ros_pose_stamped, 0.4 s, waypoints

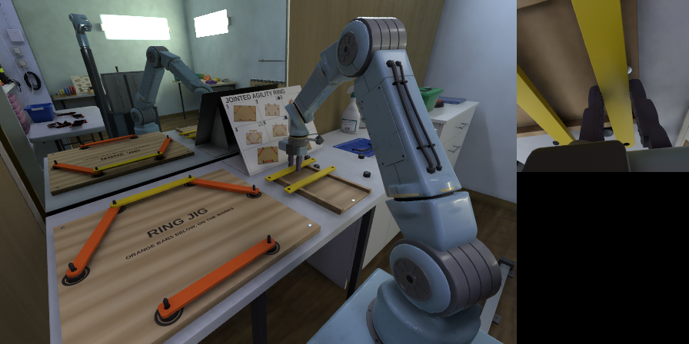R 541 -189 31, 0 0 -100, 100 0 0, 24. Base. Camera 25 400 399, 70 -56 -44, -63 -77 -3
pose: {position: {x: 0.5412, y: -0.1886, z: 0.0310}, orientation: {x: -0.706, y: -0.708, z: 0.003, w: 0.000}}
gripper: {position: 0.0245}
base: {forward: 0.0000, left: 0.0000, turn_left: 0.000}

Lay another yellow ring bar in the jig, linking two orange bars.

pose: {position: {x: 0.5374, y: -0.1701, z: 0.0673}, orientation: {x: -0.684, y: -0.730, z: 0.000, w: 0.002}}
gripper: {position: 0.0000}
base: {forward: 0.0000, left: -0.0001, turn_left: 0.000}
